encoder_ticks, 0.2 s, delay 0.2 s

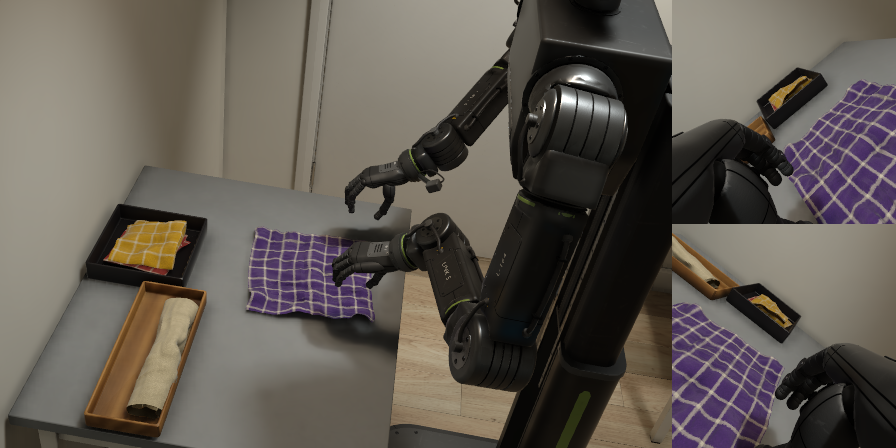R joints -14 55 -50 117 -35 -42 92, 311 -203 105, 20 13 -97, 98 5 20, 40, tips 12 13 104, 18 65 105, 3 66 105, -11 66 102, -23 67 92. L joints 6 25 -77 108 -37 -70 87, 304 -5 106, 20 -12 -97, -98 6 -21, 39, tips 13 -13 105, 18 -65 106, 3 -65 105, -11 -66 102, -23 -68 92. Torso joints 918. Base. Camera 286 1093 1111, 5 -78 -63, -98 -15 11
1883,2675,1484,3380,1646,1575,3100,40,12,13,104,18,65,105,3,66,105,-11,66,102,-23,67,92,2118,2332,1167,3279,1629,1253,3035,39,13,-13,105,18,-65,106,3,-65,105,-11,-66,102,-23,-68,92,918,0,0,2048

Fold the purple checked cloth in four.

2086,2615,1406,3259,1905,1584,2906,40,13,14,104,18,65,105,3,65,105,-11,66,102,-23,67,92,2179,2237,1221,3142,1757,1243,3004,39,13,-13,105,18,-65,106,3,-65,105,-11,-66,102,-23,-68,92,918,0,0,2048
